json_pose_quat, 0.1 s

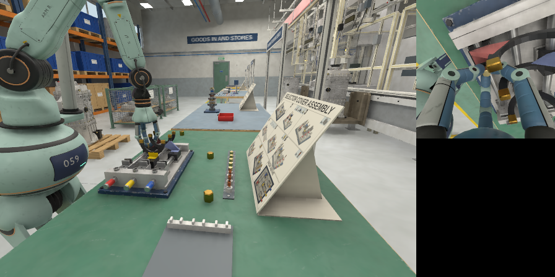R 295 145 875, 0 0 -100, 65 -76 0, 7, tips 0 -10 145, 11 6 146, -10 6 146. Base. Camera 646 -556 1120, -14 95 -29, 99 14 -2
{"arm": {"position": [0.295, 0.145, 0.875], "rotation": [0.001, 0.939, 0.344, 0.001], "gripper": 0.007, "thumb": [0.000, -0.010, 0.145], "index": [0.011, 0.006, 0.146], "middle": [-0.010, 0.006, 0.146]}, "base": [0.000, 0.000, 0.000]}

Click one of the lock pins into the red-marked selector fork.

{"arm": {"position": [0.295, 0.145, 0.866], "gripper": 0.018, "thumb": [0.000, 0.012, 0.131], "index": [-0.017, -0.009, 0.124], "middle": [0.018, -0.010, 0.124]}}
